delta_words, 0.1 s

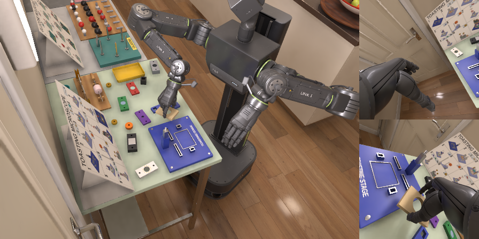R 15 967 860, 1 100 1, -53 1 -85, 37, tips 13 5 105, 13 71 105, 5 38 53, -8 35 47, -19 35 43. L 229 749 586, 0 100 0, 73 0 68, 81, tips 13 10 103, 18 -89 104, 3 -90 105, -11 -90 102, -24 -88 86. Base. Camera 1046, 5 76 64, 100 -6 0

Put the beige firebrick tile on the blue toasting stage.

R right 32 down 6 near 42 cw 13 tipleft 1 close 15t501511499i501489499m500500500r500499501l500500500 L right 1 tipaway 0 B500500500
